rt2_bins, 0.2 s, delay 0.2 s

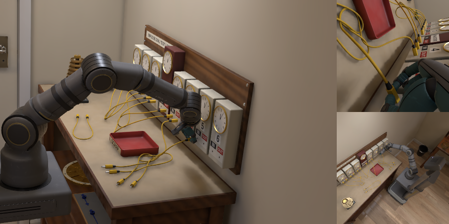R 611 49 101, 47 0 -88, 0 100 0, 0, tips 14 32 90, 16 50 91, 5 39 52. Base. Camera -147 -1386 760, 39 86 -33, 92 -39 9

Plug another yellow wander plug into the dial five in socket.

0 128 128 128 127 128 128 255 128 130 126 129 126 127 128 128 128 128 128 128
